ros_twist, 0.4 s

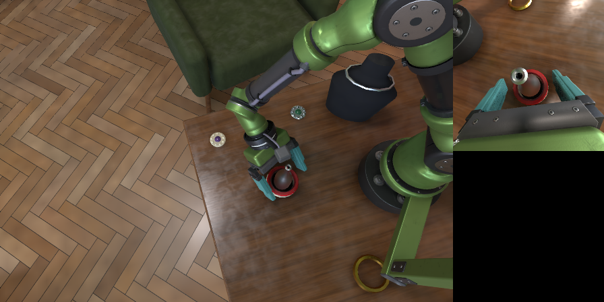R 231 134 37, -61 22 -77, 34 94 0, 94. Camera 230 342 675, 23 -30 -93, -88 -48 -6

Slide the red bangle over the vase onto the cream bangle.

twist: {linear: {x: 0.062, y: -0.022, z: 0.170}, angular: {x: 0.00, y: 0.00, z: 0.00}}
gripper: {position: 0.094}
